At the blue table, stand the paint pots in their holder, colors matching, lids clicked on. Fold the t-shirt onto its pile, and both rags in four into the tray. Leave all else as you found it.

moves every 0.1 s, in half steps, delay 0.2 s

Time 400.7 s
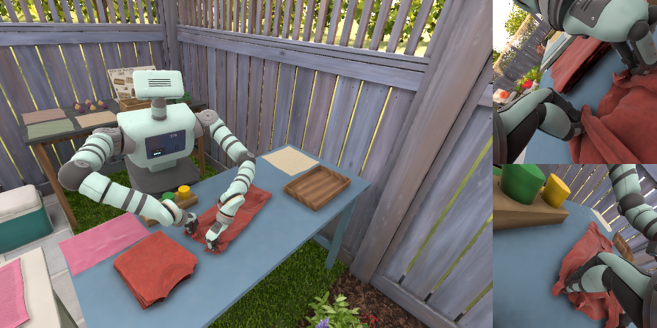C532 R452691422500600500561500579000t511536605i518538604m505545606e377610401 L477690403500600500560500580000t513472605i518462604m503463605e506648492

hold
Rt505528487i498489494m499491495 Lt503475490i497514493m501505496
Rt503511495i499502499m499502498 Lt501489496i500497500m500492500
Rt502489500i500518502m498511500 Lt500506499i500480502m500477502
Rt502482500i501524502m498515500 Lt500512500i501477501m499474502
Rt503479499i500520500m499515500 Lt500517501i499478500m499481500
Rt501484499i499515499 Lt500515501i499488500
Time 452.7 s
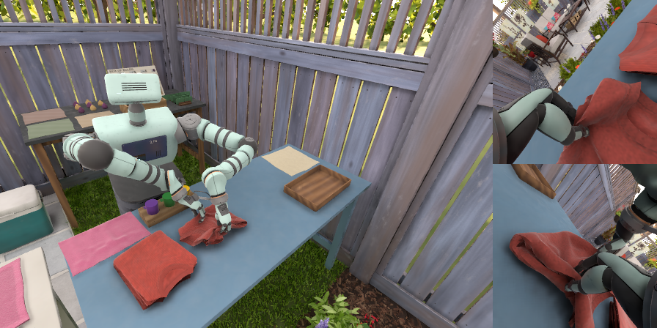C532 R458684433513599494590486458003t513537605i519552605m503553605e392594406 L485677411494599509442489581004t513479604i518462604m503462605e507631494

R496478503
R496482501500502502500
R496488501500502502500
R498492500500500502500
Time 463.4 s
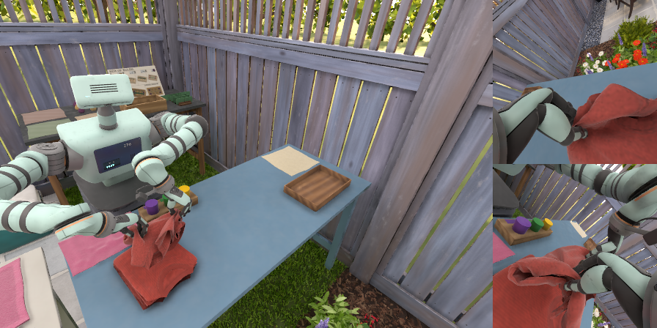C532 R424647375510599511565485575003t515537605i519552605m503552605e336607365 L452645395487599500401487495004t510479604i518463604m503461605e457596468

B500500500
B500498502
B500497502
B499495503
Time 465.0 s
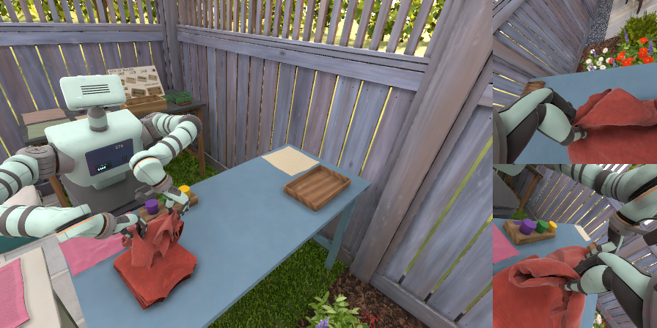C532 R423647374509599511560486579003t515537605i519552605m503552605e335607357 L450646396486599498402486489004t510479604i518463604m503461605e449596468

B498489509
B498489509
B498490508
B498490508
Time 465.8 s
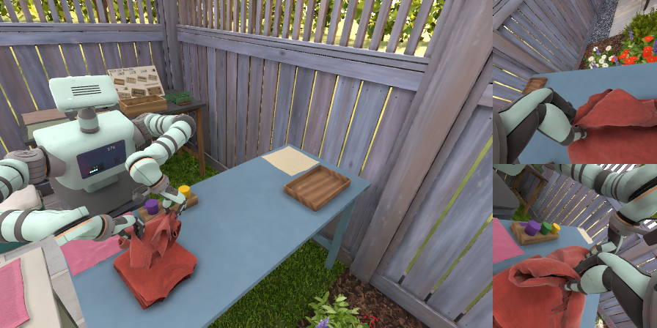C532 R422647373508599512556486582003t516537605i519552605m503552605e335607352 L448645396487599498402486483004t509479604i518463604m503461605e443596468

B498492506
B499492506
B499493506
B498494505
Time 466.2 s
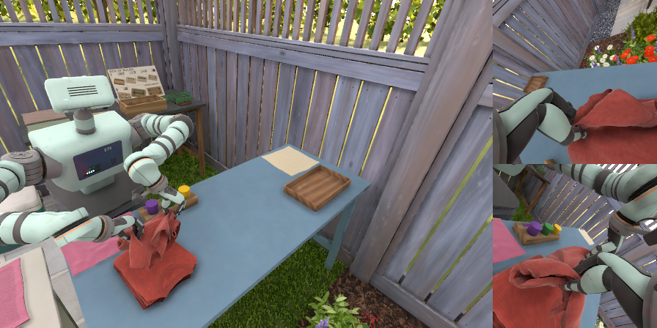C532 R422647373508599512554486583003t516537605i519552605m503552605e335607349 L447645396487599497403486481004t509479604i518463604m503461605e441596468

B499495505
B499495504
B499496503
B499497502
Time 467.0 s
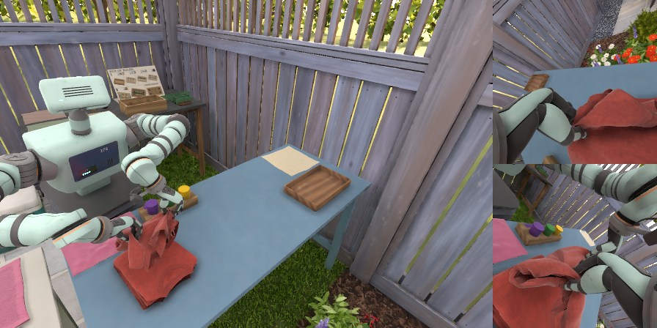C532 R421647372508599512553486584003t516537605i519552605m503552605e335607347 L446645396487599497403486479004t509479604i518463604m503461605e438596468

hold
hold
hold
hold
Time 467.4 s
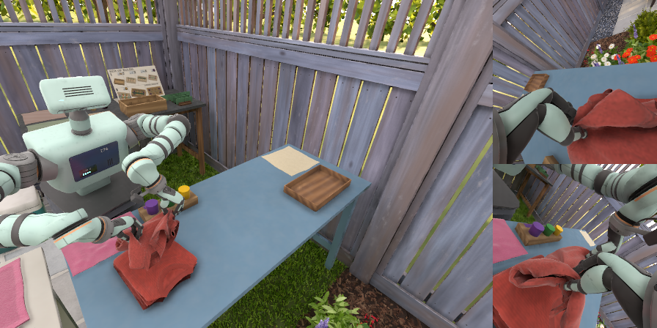C532 R421647372508599512553486584003t516537605i519552605m503552605e335607346 L446646396487599497403486479004t509479604i518463604m503461605e438596468

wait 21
R500500502 L500500502500498500500
R502506500e510518500 L500506500500494500500
R503514495500498500500e514528500 L502514498500490500500
R503520491e514534500 L505520495500488500500
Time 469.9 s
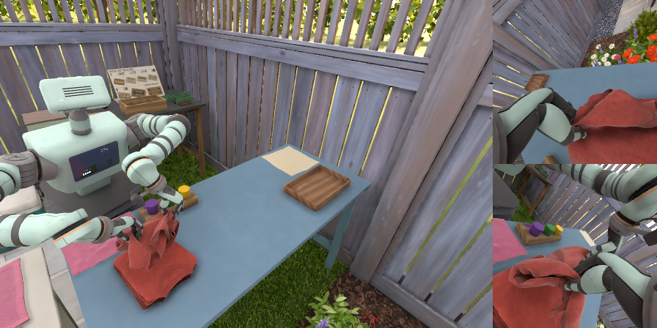C532 R421647372508599512553486584003t516537605i519552605m503552605e335607346 L446646396487599497403486479004t509479604i518463604m503461605e438596467

R504522489500498500500e514538500 L507526495500486500500
R504524489e516538501 L505526495500486500500
R505526491498498500500e519538503 L505526493498484500500
R505522491498496500500e517536505 L505524493498484498500
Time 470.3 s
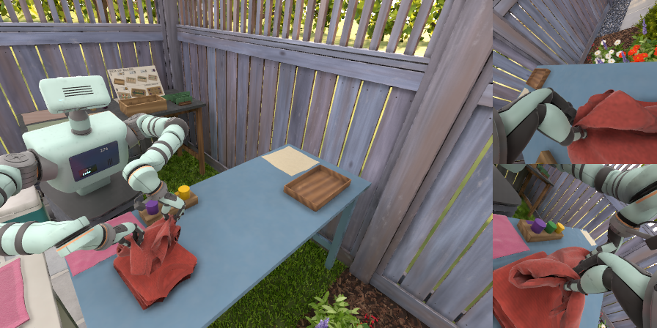C532 R422651370507599512551486585003t516537605i519552605m503552605e337614346 L447651395487599496406486470004t509478604i518463604m503461606e436599464

R505522491e517538505 L505526495500486500500
R505522491 L505522495500486500500
R503516493 L503516495500490500500
R501508496498498500500 L500508500498494500500
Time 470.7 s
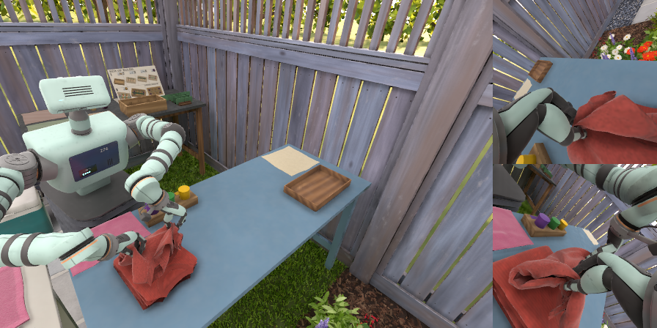C532 R424658367507599512550486586003t516537605i519552605m503552605e339621346 L449657392487599494410486460004t508478604i518463604m503461606e434603460

hold
hold
L501496504
hold
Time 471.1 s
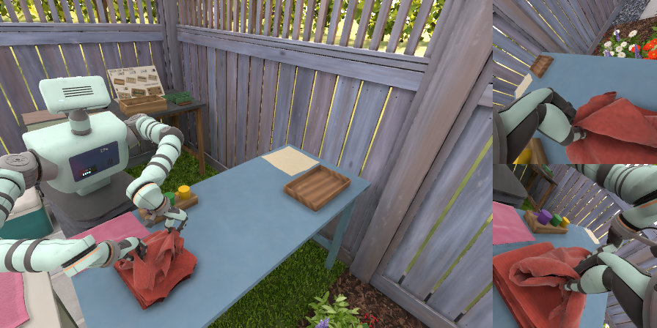C532 R424661365507599512549487586003t516537605i519552605m503552605e340623347 L449660391487599493412486455004t508478604i518463604m503461606e433605459

hold
hold
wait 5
R499498504502500500500 L499498504498498502500
L499498504497494505500
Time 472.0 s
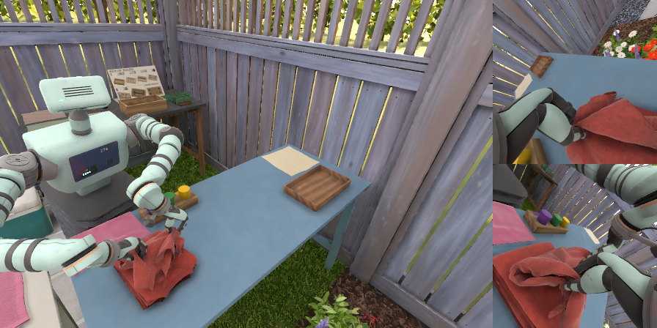C532 R424660365507599512549487586003t516537605i519552605m503552605e340623347 L449660391487599493412486455004t508478604i518463604m503461606e433605459

R498498502502502498500 L501498506491492510500
R498498502504502497500 L501498506488490514500
R498498502504502497500e502522502 L501500506487488518500
R498498502504502497500e502526502 L501500508487486518500
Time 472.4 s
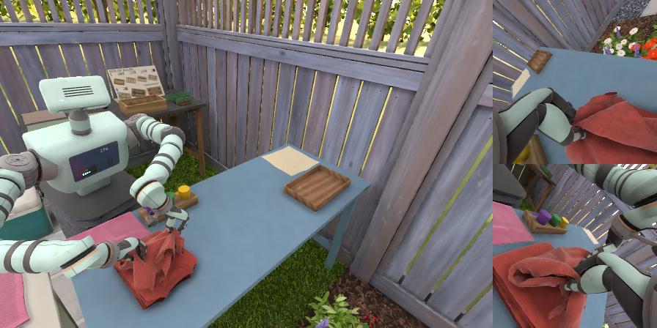C532 R424661365508599513550485585003t516537605i519552605m503552605e339624347 L449660391483598488415479452004t508478604i517463604m503461606e434605460

R498500502506502497500t501529485e502518502 L501500508487486518500
R498498502506502497500 L501498506487488518500
R498498502504502497500 L501500506487488518500
R498500502504502497500 L501500506485486519500
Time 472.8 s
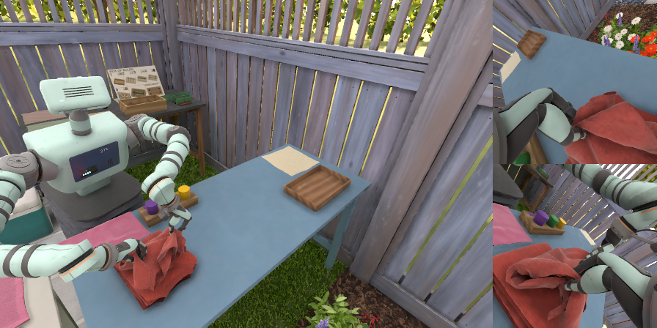C532 R424661365510598517551480584003t516537605i519553605m503552605e338627346 L450661392471593477424463446004t508479604i517464603m503461606e438607464

R498500502504502497500 L501500508485486519500t508467487
R498500502504502497500e503518504 L501500508487488518500
R498498502504502497500e503522504 L501500508487488516500
R498498502504502497500e503520504 L501500506489488516500
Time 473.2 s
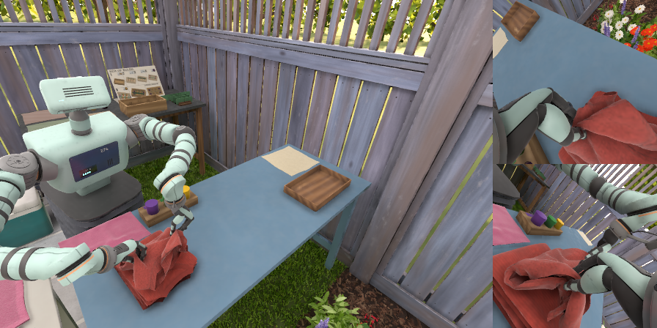C532 R424662365512597519552477582003t516537605i519553605m503552605e337629346 L450661392462585464436447444004t507479604i517464603m503461605e442609469

R498498502504500497500 L501500504492490512500
L501498504493494507500
L499498504
hold
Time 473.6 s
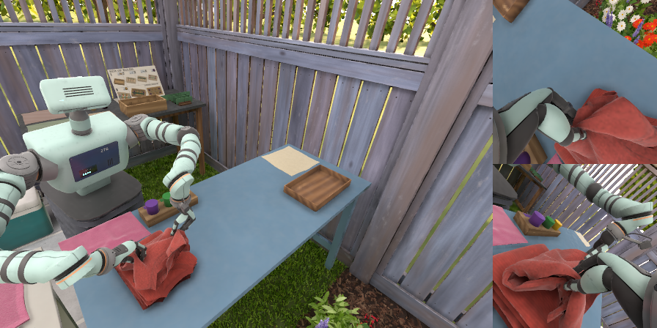C532 R424662365514597522552474581003t516537605i519553605m503552605e337632346 L450662392457578455446437444004t507479604i517464603m503461605e445611473

hold
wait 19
R497500505 L497500505
R495504505500502500500 L495504505
R493508505 L493508505
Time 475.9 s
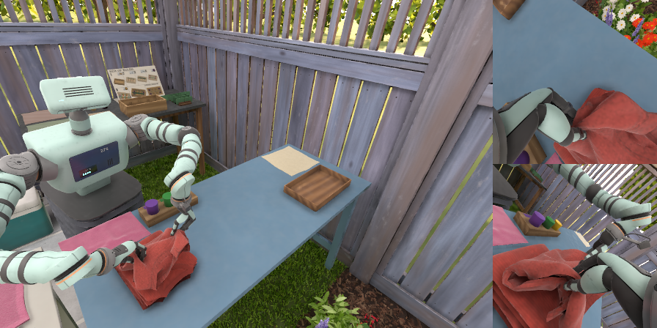C532 R424662365514597522552474581003t516537605i519553605m503552605e337632346 L450662392456577454447436444004t507479604i517464603m503461605e446611474

R491512506 L489512508498500502500
R489514506 L489516508
R491516506 L491518508
R493518505 L493518507
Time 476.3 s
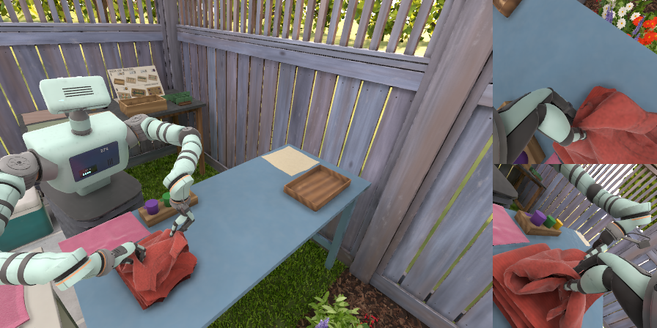C532 R423665366514597522553474581003t516537605i519553605m503552605e335634346 L448664393456577454447436445004t507479604i517464603m503461605e447612474

R495520505502500498500 L495520505
R496520503 L497520505502498500500
R496520503502500500500 L499520504
R498520502502500500500 L499520504502498498500
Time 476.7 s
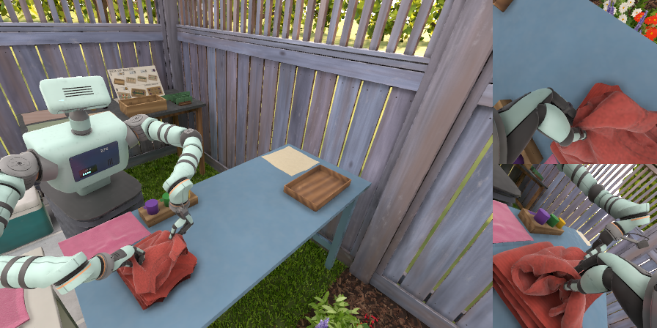C532 R422669367515596523552473581003t516537605i519553605m503552605e333637346 L447669393455576453447436445004t507479604i517464603m503461605e447615475

R498520502502500498500 L497520505
R498520502502500498500 L496520503
R499520504502500498500 L498520502500498498500
R499520504 L499520504
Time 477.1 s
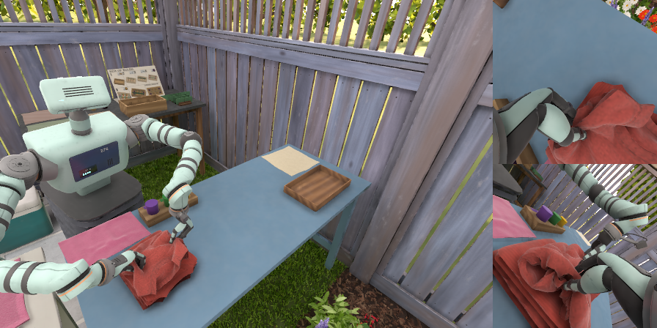C532 R421675366516596524552471580003t516537605i519553605m503552605e332640347 L447674394457578454447437443004t507479604i517464603m503461605e447617475

R498518502502500500500 L499518504502498500500
R498514502 L499512504502498500500
R498510502 L498506502
hold
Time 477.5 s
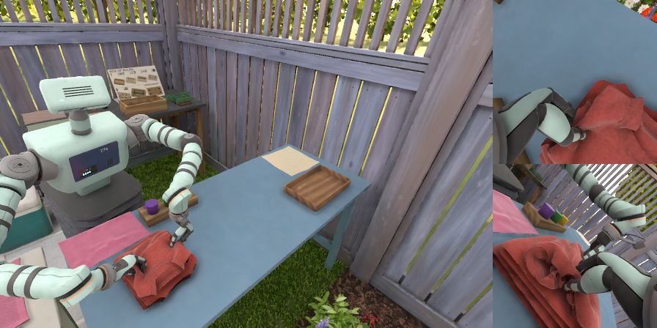C532 R421679367517595526552469580003t516537605i519553605m503552605e332643347 L447679394458578454448438442004t507479604i517464603m503461605e447620474

hold
L500500502
hold
hold
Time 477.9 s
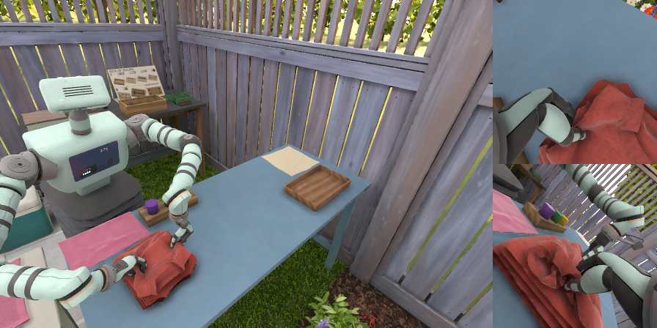C532 R421680367517595526552469579002t516537605i519553605m503552605e333644348 L447680394459579454448438441004t507479604i517464603m503461605e447620474

hold
R498502500498500500500 L498492500
R498496502498500498500 L498486500498502498500
R498484502496500499500 L500478500498504498500
R498474502494500499500 L498468502498506498500
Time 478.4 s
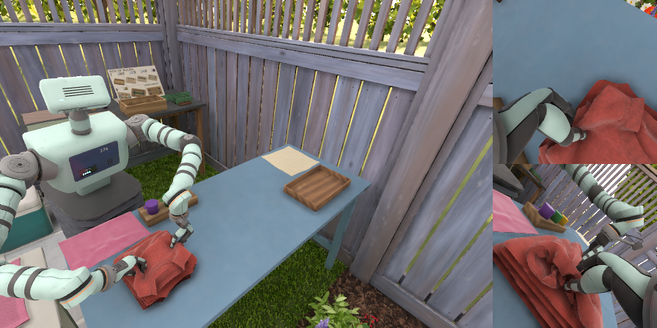C532 R421680367517595526552469579002t516537605i519553605m503552605e332644348 L447680394458579454448438441004t507479604i517464603m503461605e447620474

R497466505494498499500 L498462502498506498500
R497462505493498497500e501476496 L498460502498506498500
R497462505493500497500 L497460505496506499500
R497464505494500499500 L497462505496506499500
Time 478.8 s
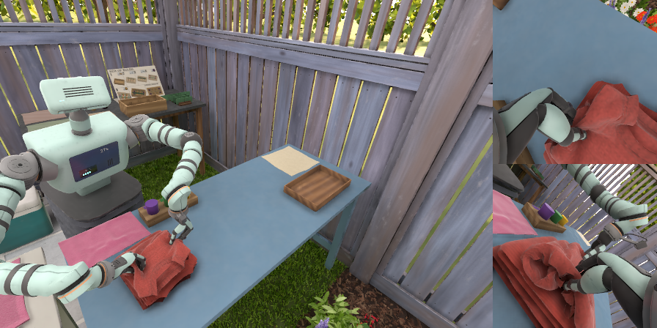C532 R421675367518596523551471581002t516537605i519553605m503552605e331641347 L447675394458578454445438444004t507479604i517464603m503461605e447617475

R495464507493500497500 L497462505496508501500
R493466507493500497500 L493464505496508501500
R488466510493500495500 L489466510495508497500
R484468515492500491500 L486466514495508493500
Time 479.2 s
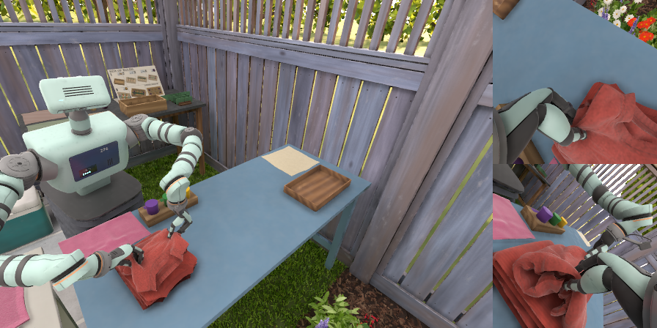C532 R421668367520596518551474582002t516537605i519553605m503552605e330636345 L446667394456577455442437449004t507479604i517464603m503461605e448613477

R479470518490498488500 L481468517492510491500
R477474520489498486500 L479474518492510491500
R475478522489500486500 L477476518493510493500
R473478523490500488500 L477478520493510493500
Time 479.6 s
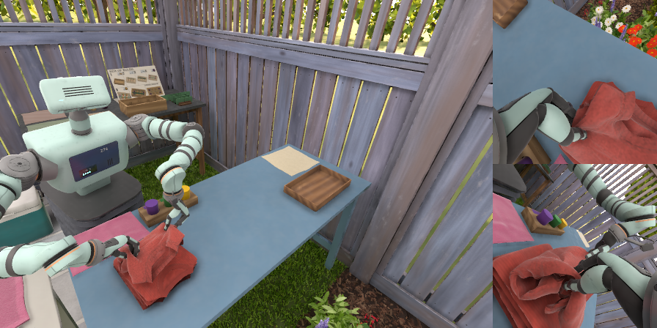C532 R418662369526596512549476584002t516537605i519553605m503552605e325633344 L443660396457578454435438456004t508479604i517464603m503461605e449609481

R473480521492500487500 L477480520492510491500
R477482518492500487500 L479480518493508493500
R482486515492498491500 L484484515493506495500
R490490512495498495500 L490490512
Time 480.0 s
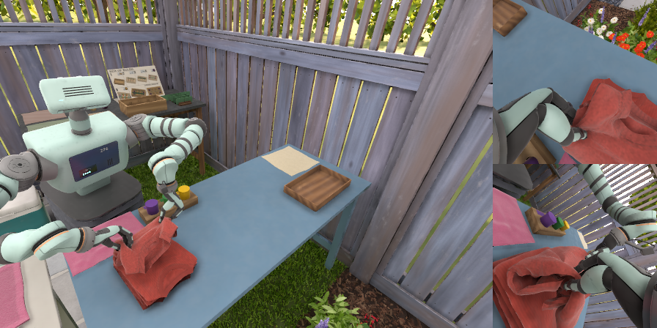C532 R412657373536593505547478586002t516537605i519553605m503552605e316631343 L438656400458578453428440465004t508479604i517464603m503461605e451606486

R495494507 L495496507500502500500
L498498502500502500500
hold
hold
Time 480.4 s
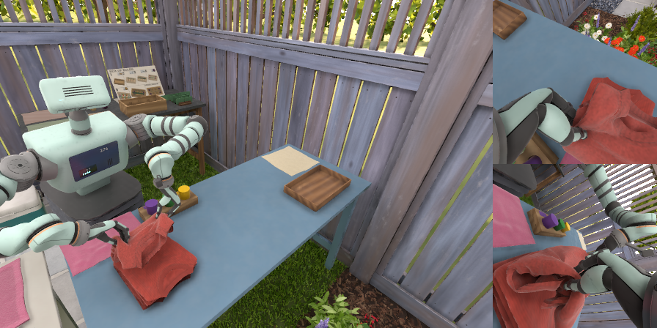C532 R410655375540591501545479587002t516537605i519553605m503552605e313630343 L436654402459577452426441468004t508479604i517464603m503461605e452605488

L499496504
hold
hold
hold
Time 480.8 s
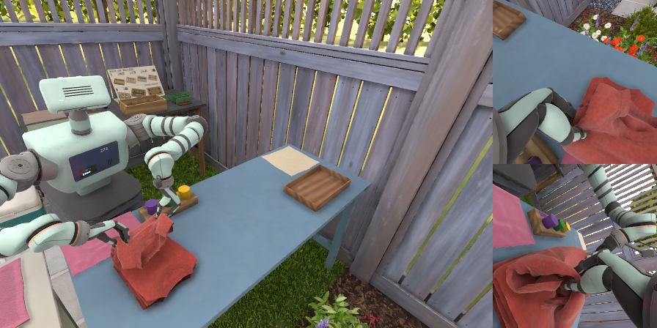C532 R410655375540591501545479587002t516537605i519553605m503552605e313630343 L436654402459577452426441469004t508479604i517464603m503461605e452605488

hold
hold
hold
hold
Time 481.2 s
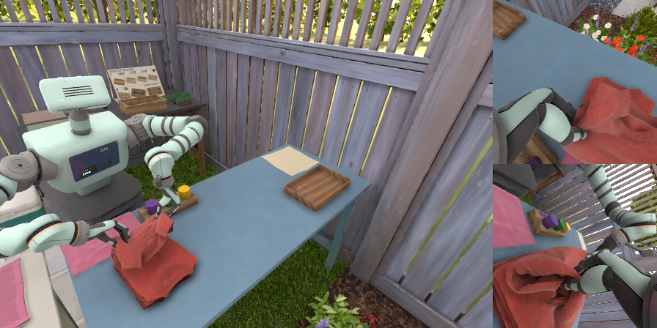C532 R410655375540592501545479587002t516537605i519553605m503552605e313630343 L436654402459577452426441469004t508479604i517464603m503461605e452605488

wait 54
R498500502 L498500502
R497506505500502498500 L497506505
R495512507 L495514505e499502496
R493518507497500496500e494506501 L495518505500502498500
R498520502495500497500 L498520502
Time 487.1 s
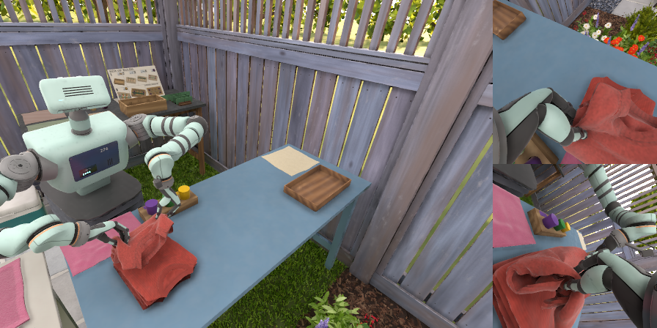C532 R410656375541591501545479587002t516537605i519553605m503552605e312630343 L436655402459577452426441469004t508479604i517464603m503461605e452605488

R506520497495500497500 L506522499500500500500
R513518492497500496500 L513520494500496502500
R516516489497500496500 L516516489498496500500
R516514489497500496500 L518514489498496500500
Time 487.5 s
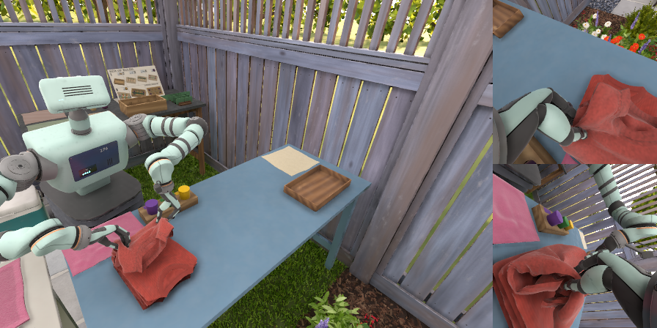C532 R410661375543590499545480587002t516537605i519553605m503552605e311632343 L436660402459578452425441469004t508479604i517464603m503461605e452607488

R516512489497500496500 L517514491498496500500
R516512489497500496500 L517514491498496500500
R516514489 L517516491498494502500
R514516489500500500500 L517518491500494502500
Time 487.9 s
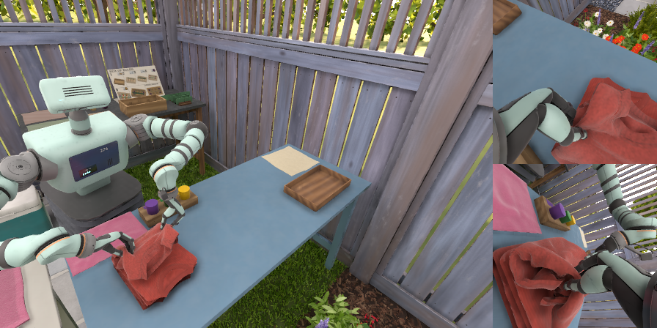C532 R414665372545589498545480587002t516537605i519553605m503552605e314635343 L440664399460577451426441467004t508479604i517464603m503461605e452610486

R515516491502500502500 L515518491500494502500
R513518492504500501500 L513518492500494502500
R511518492505500503500 L513520494500494502500
R509516494505500505500 L511518496501494504500
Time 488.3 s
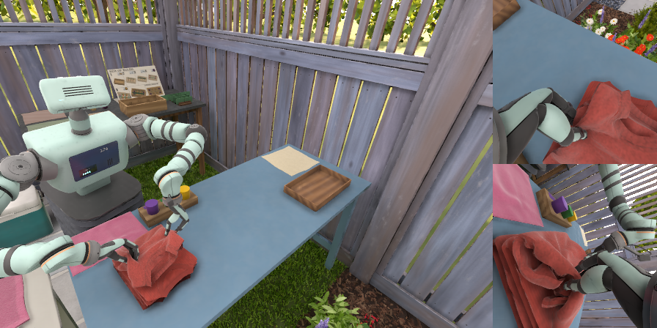C532 R418669369545589498544479587002t516537605i519553605m503552605e317639344 L443669396461577449429440464004t508479604i517464603m503461605e451614484

R509512494507500507500 L508514499503494506500
R507508495510500509500 L506512499503494506500
R506506497512500510500 L504510499505494505500
R504506499512502512500 L502506502505496507500
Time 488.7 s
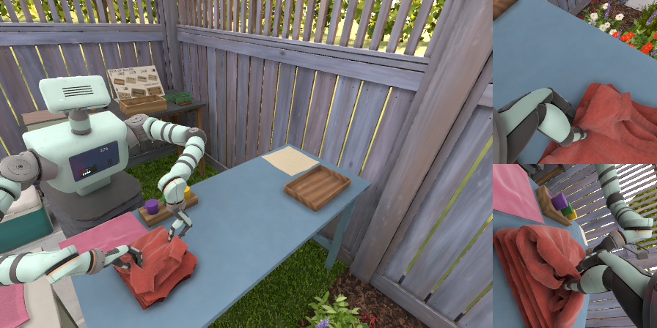C532 R420674368542591503545477586002t516537605i519553605m503552605e320642345 L446673394461576449433438460004t508479604i517464603m503461605e451616482

R502506498512502512500 L502506502505496507500
R502504498512500512500 L502506502507494507500
R502504500514500512500 L502506502507494505500
R502506500514500512500 L502506502505496505500
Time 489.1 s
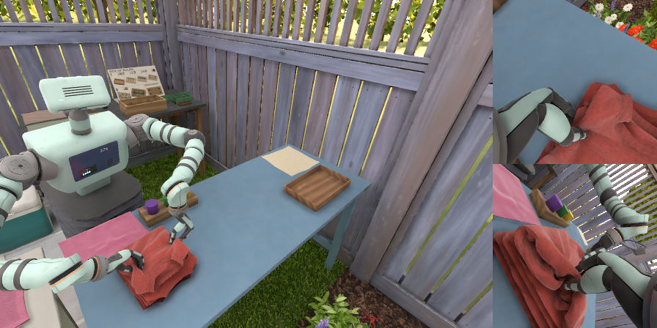C532 R421676367534593511548472583002t516537605i519553605m503552605e324643346 L447676394459576450437436455004t508479604i517464603m503461605e450618479

R502506500512500512500 L500506502505496507500
R502504498512500512500 L502506502505494507500
R502504498512500510500 L503504504505496505500
R500504500507500507500 L501502504505496503500
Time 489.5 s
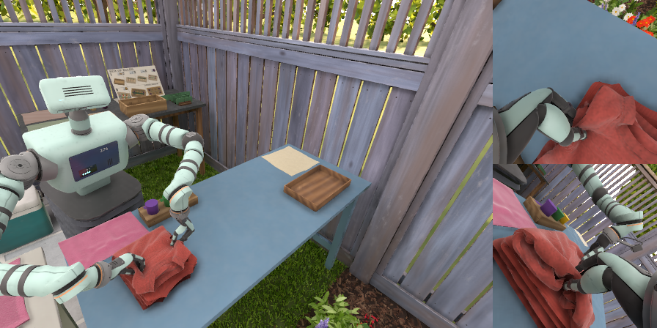C532 R421678366525594522550468580002t516537605i519553605m503552605e328643347 L447678394457577453442436449004t507479604i517464603m503461605e448619477

R500502502505500505500 L500502502503498504500
hold
L498498502500500500500
hold
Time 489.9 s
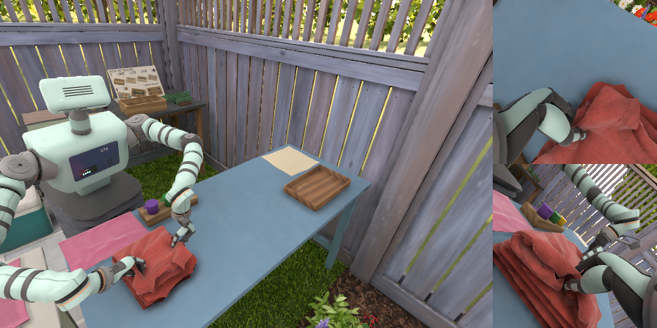C532 R421679366519594528552466578002t516537605i519553606m503552605e331644348 L448679394455577454446436446004t507479604i517464603m503461605e447620475

hold
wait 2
R498498500t500527487i497482493m501492496 L501496506t508469488i498514492m502509494
R496498499t499512494i498490496m501498498 L503496506t507479494i500502498m501499498
R496496499t497491499i499502499m500505500 L503496506502502500500t506495499i501484502m500488500
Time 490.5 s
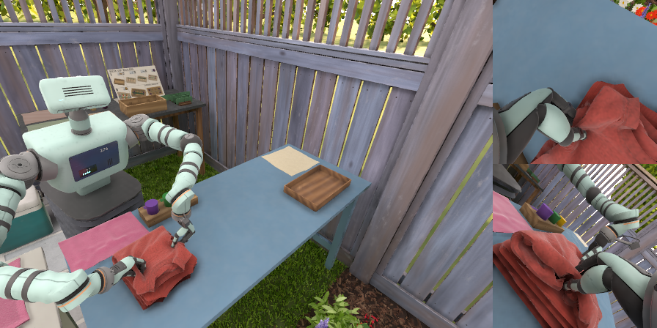C532 R421679366519594529552466578002t516537605i519553606m503552605e331644348 L448679394455577454446436446004t507479604i517464603m503461605e447620475

R496496499t498485500i501507500m500509501 L503496508t505503500i501476502m500482501
R495496497t498480499i500508500m500509500 L503496508502502498500t505506501i500477501m501484500
R495496497t499483499i500507500m500507500 L503496508t503507501i499484500m501486500
R496496499t499491500i500503500m500505500 L501494508t501503500i499494500m501493499
